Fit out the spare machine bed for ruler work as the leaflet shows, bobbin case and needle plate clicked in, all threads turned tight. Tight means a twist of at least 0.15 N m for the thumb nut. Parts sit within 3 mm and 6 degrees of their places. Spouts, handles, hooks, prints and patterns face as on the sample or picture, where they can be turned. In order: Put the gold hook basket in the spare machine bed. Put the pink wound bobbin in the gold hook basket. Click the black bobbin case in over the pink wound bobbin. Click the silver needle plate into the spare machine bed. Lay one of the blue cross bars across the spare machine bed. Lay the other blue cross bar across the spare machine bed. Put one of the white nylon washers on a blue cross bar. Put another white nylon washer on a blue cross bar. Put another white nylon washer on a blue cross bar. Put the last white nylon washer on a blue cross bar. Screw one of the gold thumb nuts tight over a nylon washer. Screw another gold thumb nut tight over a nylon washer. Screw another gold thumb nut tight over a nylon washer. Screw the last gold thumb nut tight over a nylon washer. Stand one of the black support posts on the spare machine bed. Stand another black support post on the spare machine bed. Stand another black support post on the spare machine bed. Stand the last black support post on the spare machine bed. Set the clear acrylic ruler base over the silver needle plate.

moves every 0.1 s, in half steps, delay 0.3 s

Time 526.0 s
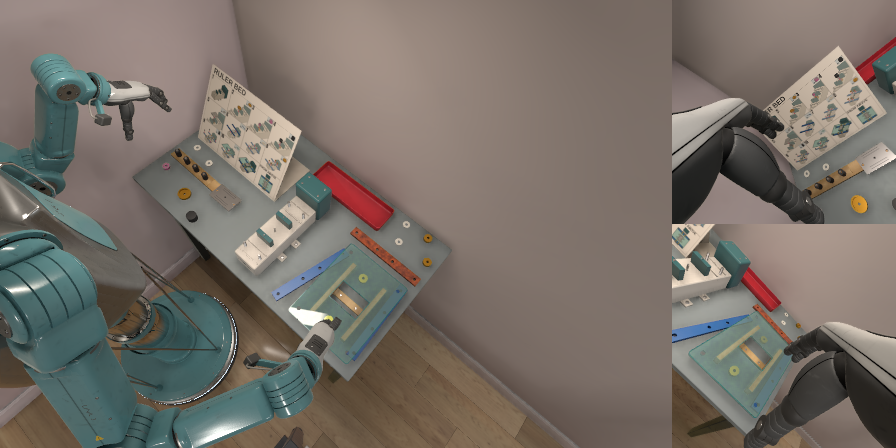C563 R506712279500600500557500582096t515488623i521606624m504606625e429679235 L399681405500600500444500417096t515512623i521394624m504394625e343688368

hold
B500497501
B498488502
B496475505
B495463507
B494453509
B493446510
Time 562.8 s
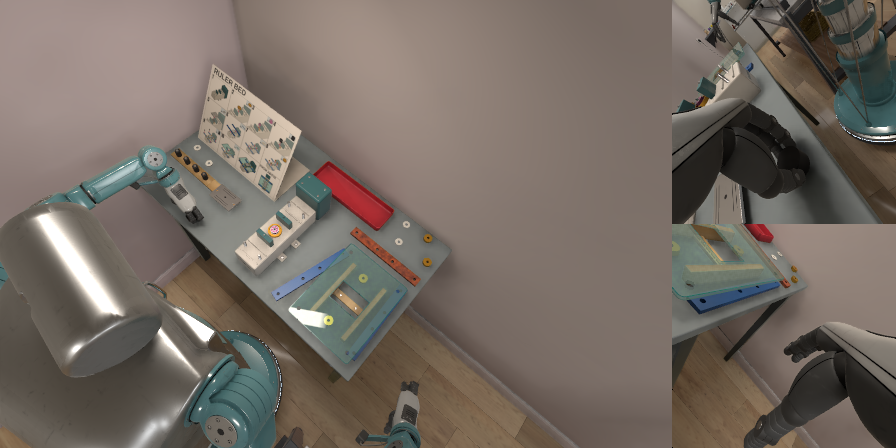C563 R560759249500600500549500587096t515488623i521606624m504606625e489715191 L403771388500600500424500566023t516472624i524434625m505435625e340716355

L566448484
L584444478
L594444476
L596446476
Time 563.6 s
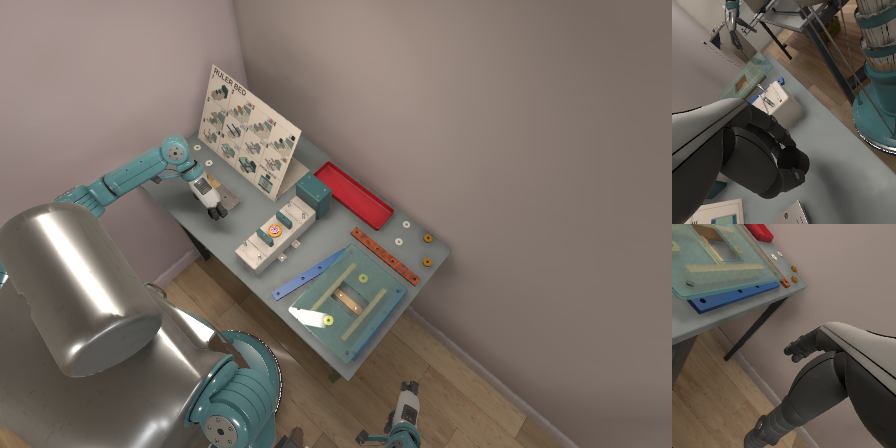C563 R560759249500600500549500587096t515488623i521606624m504606625e489715191 L429752381500600500424500566023t515472624i524434625m504435625e353715361

L603468474
L606476474
L601490475
L588510477
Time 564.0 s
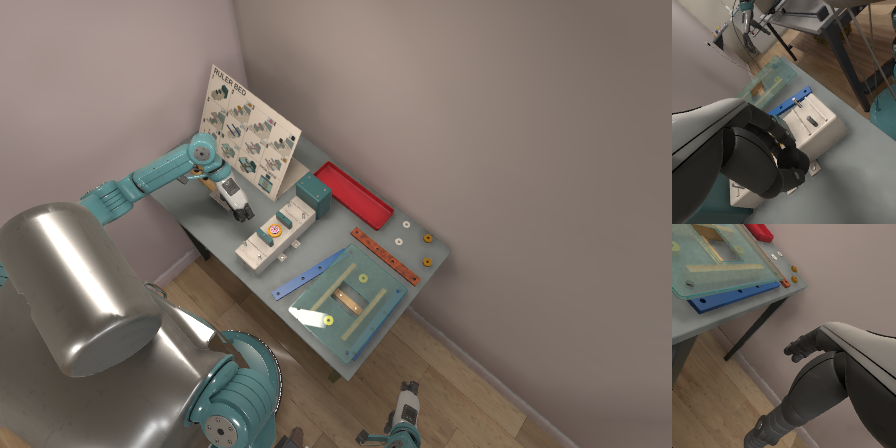C563 R560759249500600500549500587096t515488623i521606624m504606625e489715191 L450743376500600500424500566023t515472624i524434625m504435625e371714365

L563530484
L535540491
L513534498t502467487
L503518500
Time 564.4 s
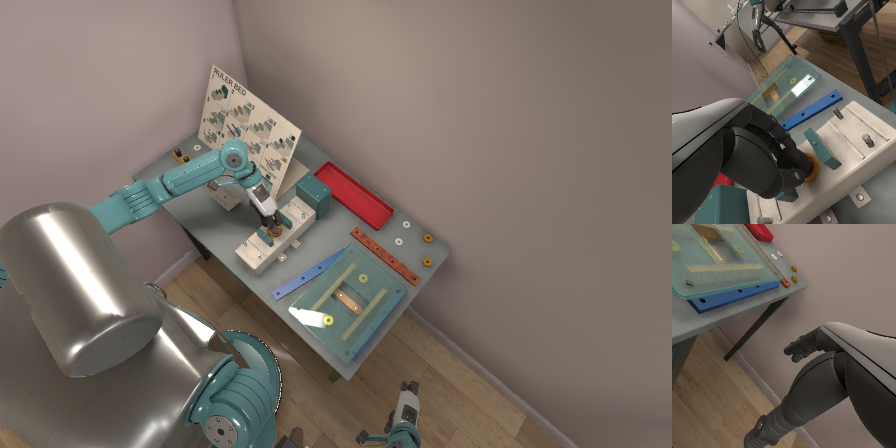C563 R560759249500600500549500587096t515488623i521606624m504606625e489715191 L470742371499600500425500566023t515472624i524434625m504435625e389711365

hold
hold
hold
L499502501
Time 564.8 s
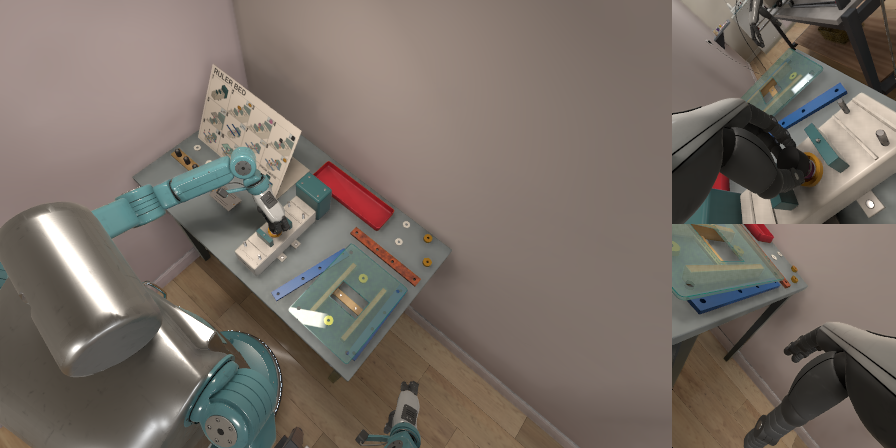C563 R560759249500600500549500587096t515488623i521606624m504606625e489715191 L473748370500600500424500566023t514472624i524434625m504435625e393712362

L499506501
L499510501
L500510500
L500510500
L500512500
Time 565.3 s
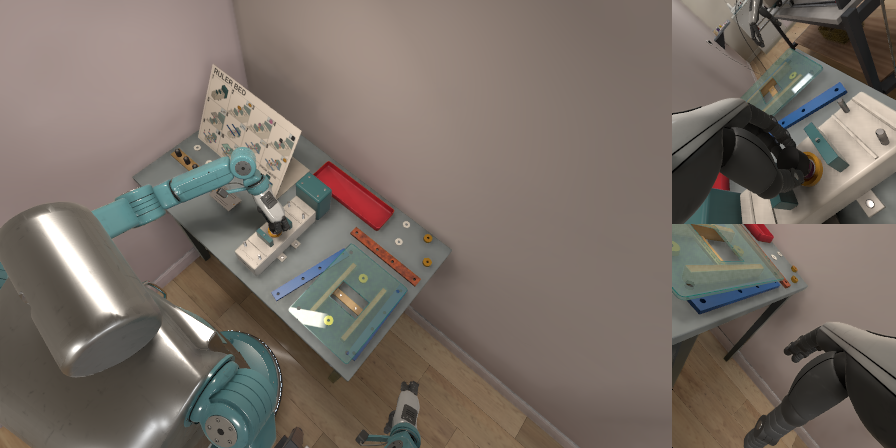C563 R560759249500600500549500587096t515488623i521606624m504606625e489715191 L473748370500600500424500566023t514472624i524434625m504435625e393712362

L500512500
L500512500
L500500500
hold
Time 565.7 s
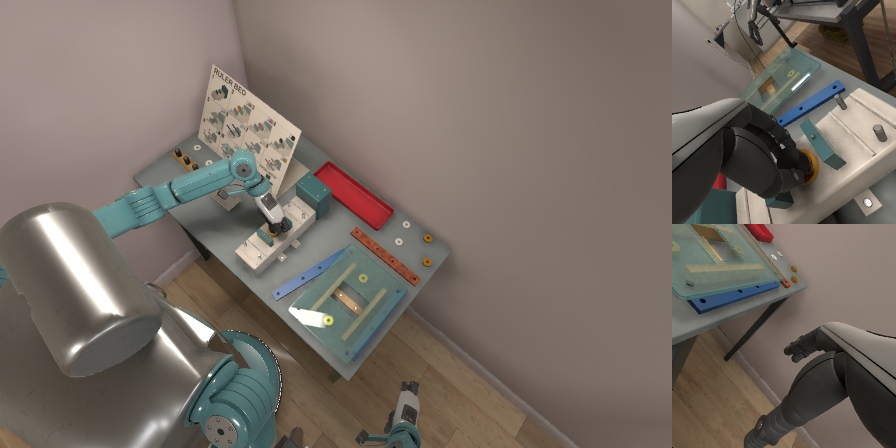C563 R560759249500600500549500587096t515488623i521606624m504606625e489715191 L473751370500600500424500566023t514472624i524434625m504435625e393713362

hold
hold
hold
hold
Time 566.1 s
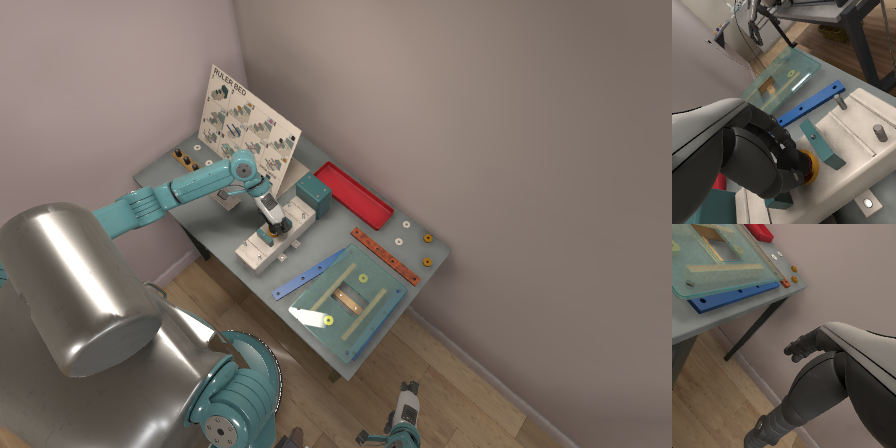C563 R560759249500600500549500587096t515488623i521606624m504606625e489715191 L473751370500600500424500566023t513473624i524435625m504435625e393713362

hold
L500504500
L500506500
hold
L500506500
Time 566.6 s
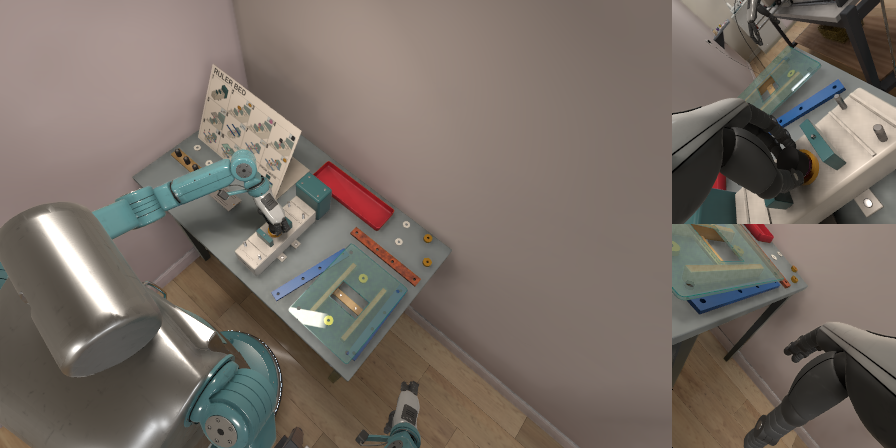C563 R560759249500600500549500587096t515488623i521606624m504606625e489715191 L473751370500600500424500566023t513473624i524435625m504435625e393713362

L500508500
L500506500
L497504500
Lt505467486i497519493
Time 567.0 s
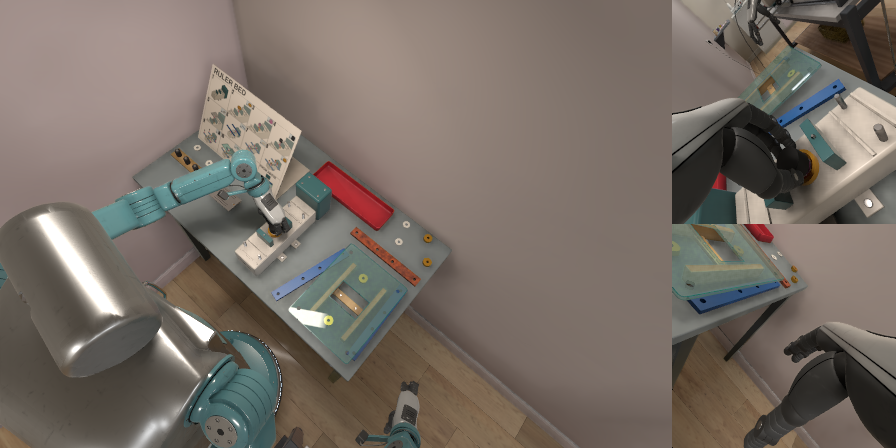C563 R560759249500600500549500587096t515488623i521606624m504606625e489715191 L473751370501600500424500566023t513473624i524435625m504435625e393713362

L499502501
L500502503
L501502501
L503500500
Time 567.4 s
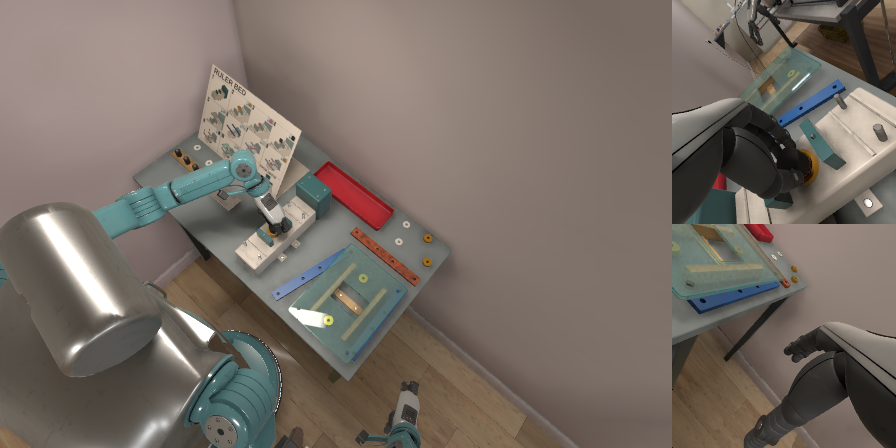C563 R560759249500600500549500587096t515488623i521606624m504606625e489715191 L473751370500600500424500566023t513473624i523435625m504435625e392713362

L503500497
L503502497
L501504499
L500506500
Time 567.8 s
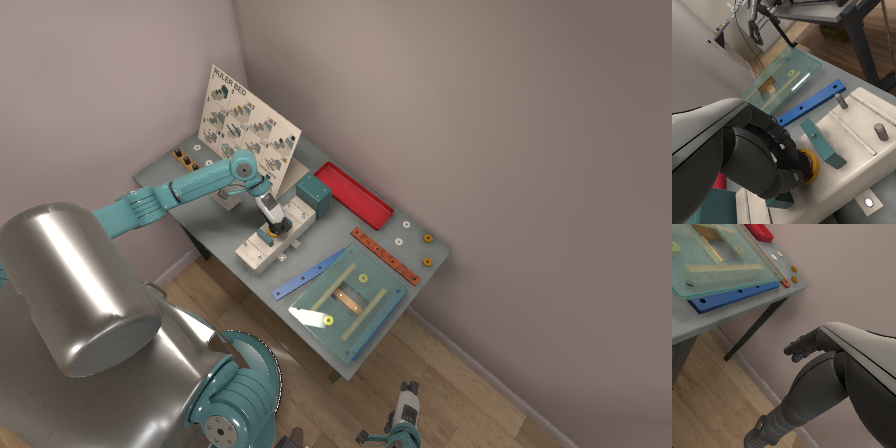C563 R560759249500600500549500587096t515488623i521606624m504606625e489715191 L473751370500600500424500565023t514473624i523435625m504435625e393713362

hold
L499506499
L499508499
hold
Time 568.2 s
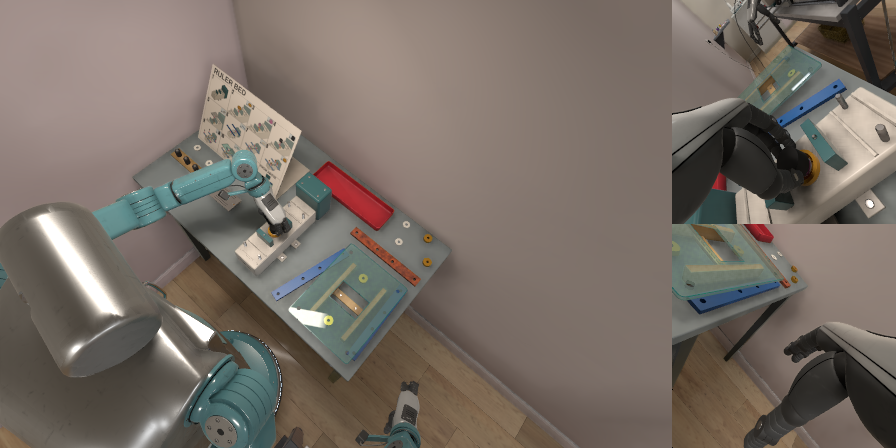C563 R560759249500600500549500587096t515488623i521606624m504606625e489715191 L473751370500600500424500565023t513473624i523435625m504435625e393713362

L500502500
L500506500
L500510500
L500512500
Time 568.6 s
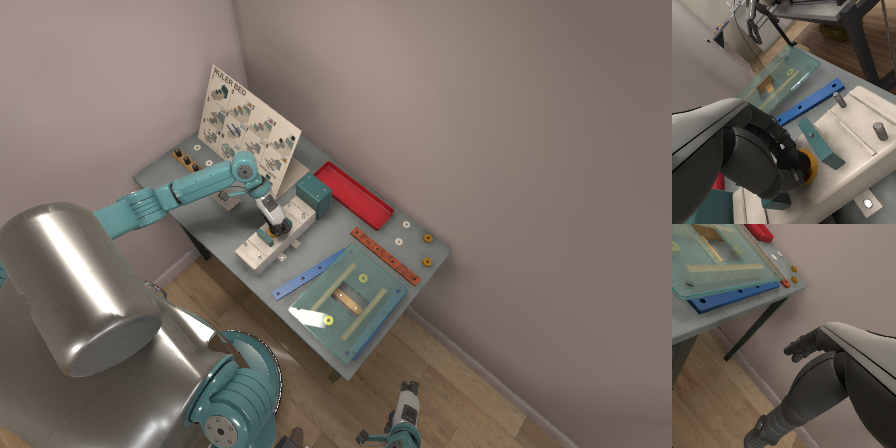C563 R560759249500600500549500587096t515488623i521606624m504606625e489715191 L473752370500600500424500565023t514473624i523435625m504435625e393713361

L500514500
L500518500
L500518500
L499520501500500503500
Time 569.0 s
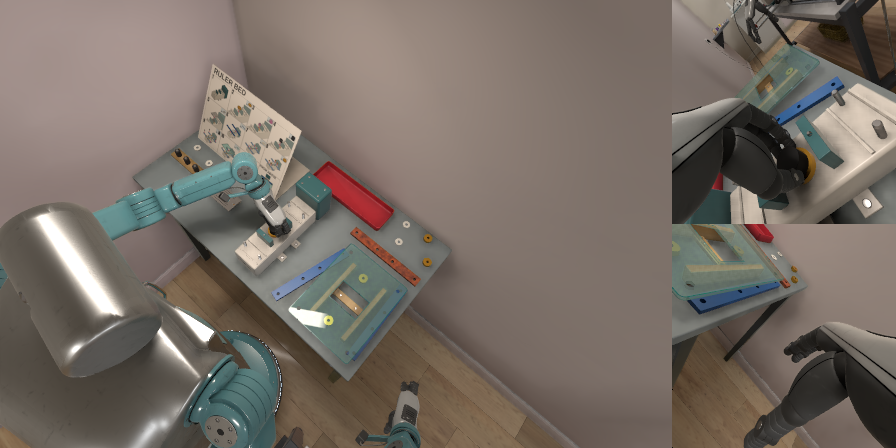C563 R560759249500600500549500587096t515488623i521606624m504606625e489715191 L473753370500600500424500565023t514473624i523435625m504435625e393714361

L497522500
L497524500t505466486i498518494
L497526500502500504500
L496528502
L494532500500500506500
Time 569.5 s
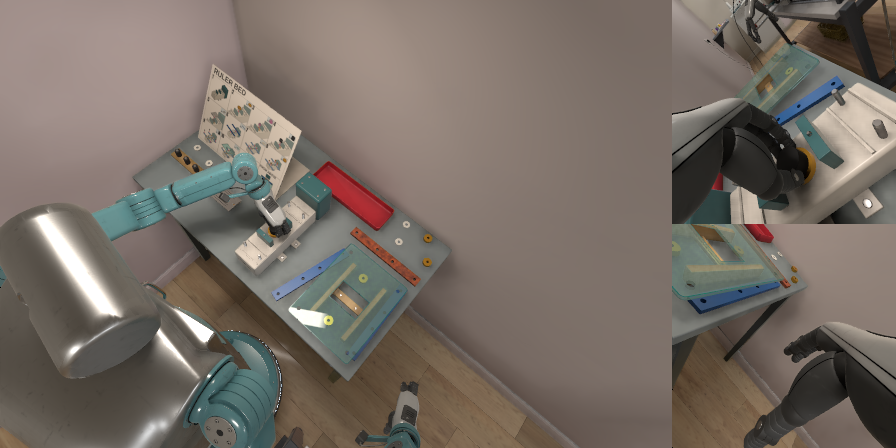C563 R560759249500600500549500587096t515488623i521606624m504606625e489715191 L473754370500600500424500566023t514473624i523435625m504436625e393714361

L501502501500500500500
hold
hold
L501502501
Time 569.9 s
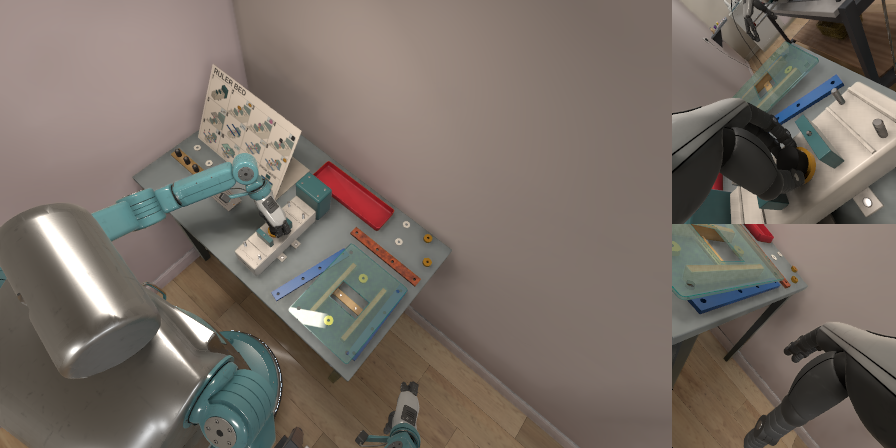C563 R560759249500600500549500587096t515488623i521606624m504606625e489715191 L473754370499600501424499566023t514473624i524435625m505436625e393713361

hold
hold
L501498501
L501494501
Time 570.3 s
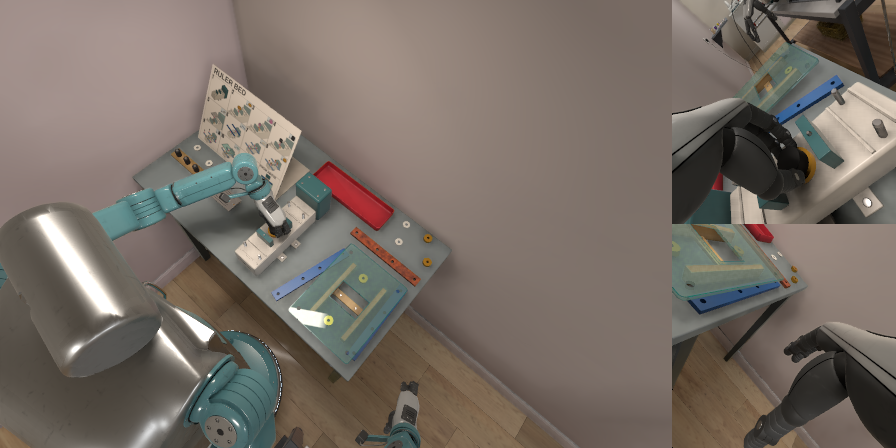C563 R560759249500600500549500587096t515488623i521606624m504606625e489715191 L473754370500600501425499566023t515473624i525435625m505436625e393714361

L501490501
L500500500
L501500501
L501500501
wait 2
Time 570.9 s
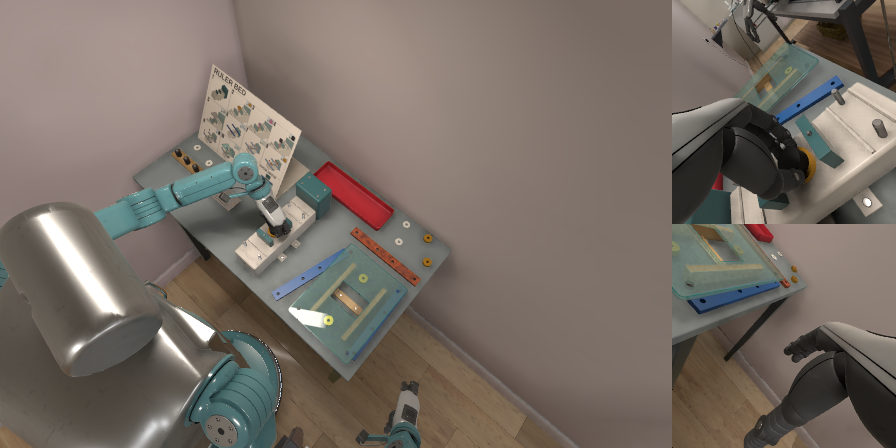C563 R560759249500600500549500587096t515488623i521606624m504606625e489715191 L473754370500600501425500566023t515473624i525435625m505436625e393714361

hold
Lt502475492i498512496m501511495
Lt500493498i499504499m500503499
Lt500501500i500499500m500499500
L501500501t500501500i500499500m499499500
Lt500501500i500498500m500498500
Lt500501500i500498500m500498500
Lt500505500i499494500m500494500
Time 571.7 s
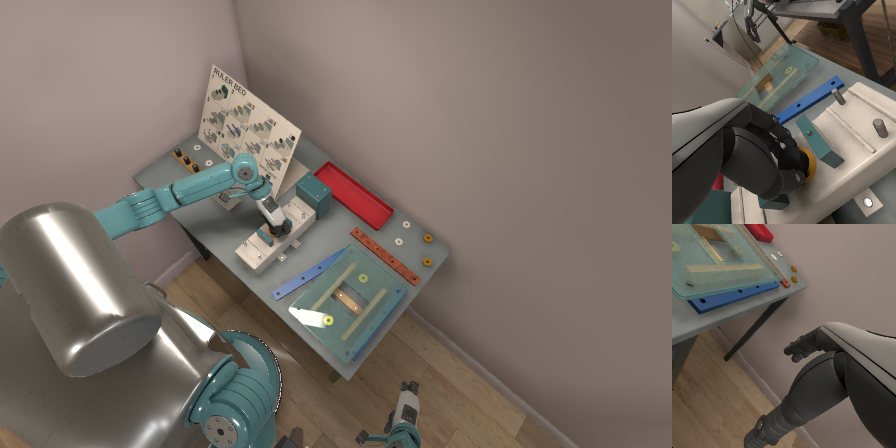C563 R560759249500600500549500587096t515488623i521606624m504606625e489715191 L473753370500600501425499566026t515475624i525434625m505435625e393714361

Lt500511500i499488500m501489500
Lt500515500i499484500m501484500
Lt500516500i499483500m501482500
Lm501487500
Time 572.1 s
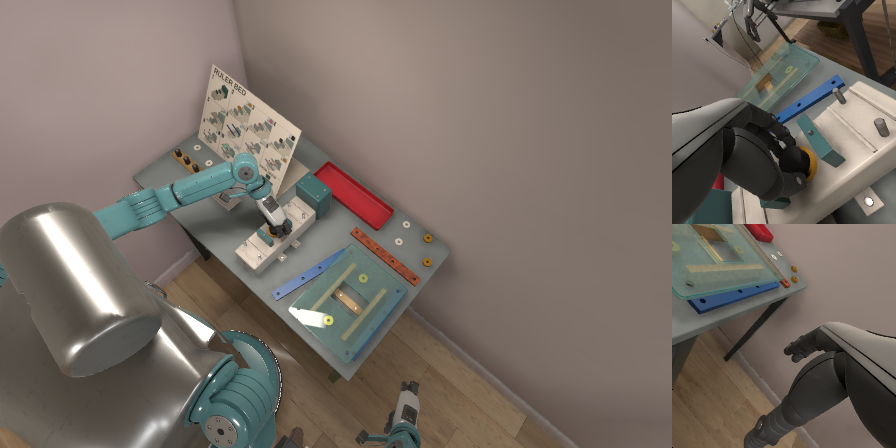C563 R560759249500600500549500587096t515488623i521606624m504606625e489715191 L474753370500600501425499566034t515478624i525429625m505430625e393713361

hold
hold
hold
L500498500
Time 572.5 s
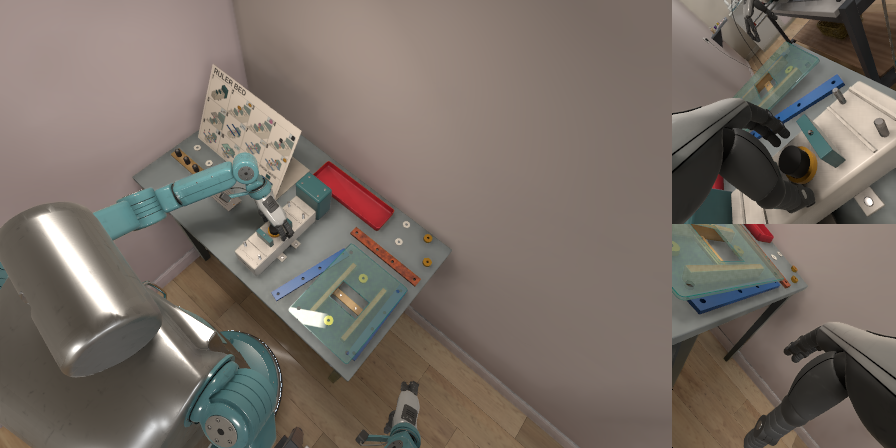C563 R560759249500600500549500587096t515488623i521606624m504606625e489715191 L474753370500600501425499566069t515495624i524410626m506411625e393713361

L500484500
L499468501500496500500
L495454503500486500500
L486450509500472500500
L469460526500460500500
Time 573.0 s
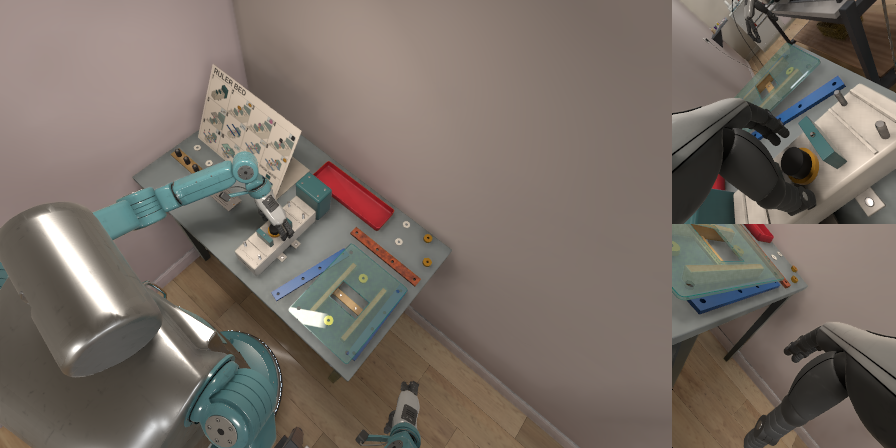C563 R560759249500600500549500587096t515488623i521606624m504606625e489715191 L474751370500600501424499565071t515496624i524410625m506410625e393713361

L453476538499450499500
L440496546499446499500
L436510550500444500500
L436522550500444500500
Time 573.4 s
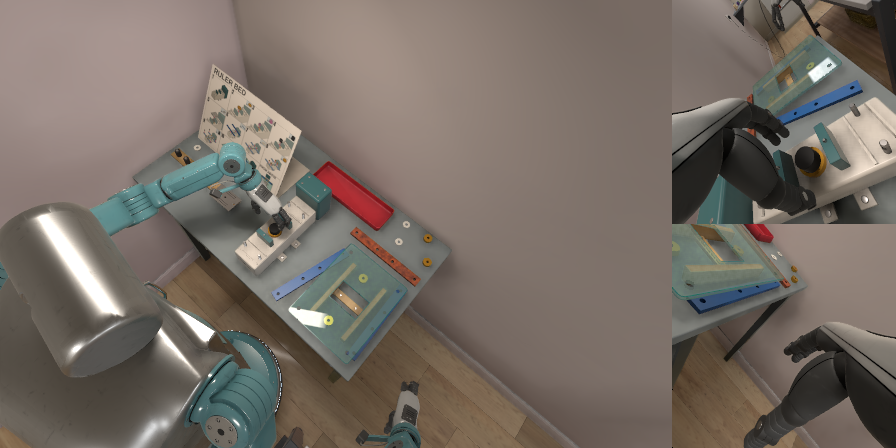C563 R560759249500600500549500587096t515488623i521606624m504606625e489715191 L469742374500600502411499547072t515496624i524410625m506410625e388713363

L438528549500444500500
L439532547500444500500
L440534549500444500500
L442536547500444500500
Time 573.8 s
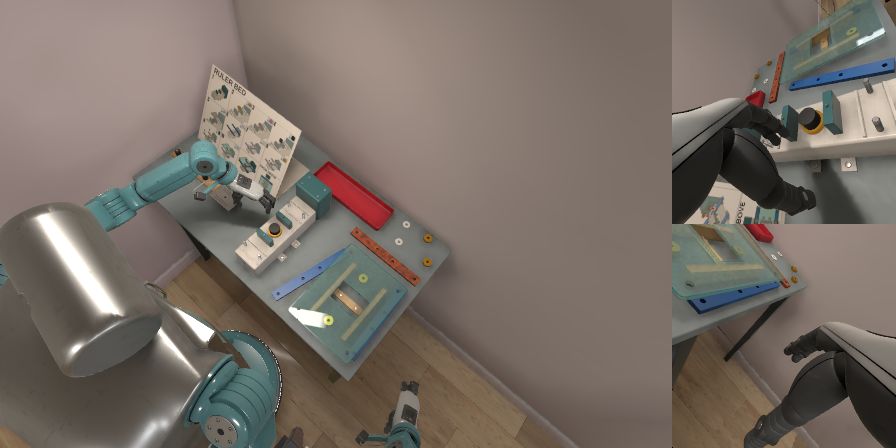C563 R560759249500600500549500587096t515488623i521606624m504606625e489715191 L456745384500600501400500507072t515496624i524410625m506410625e372718362

L442538547500444500500
L442538544500444500500
L443538543500446500500
L450536541500450500500
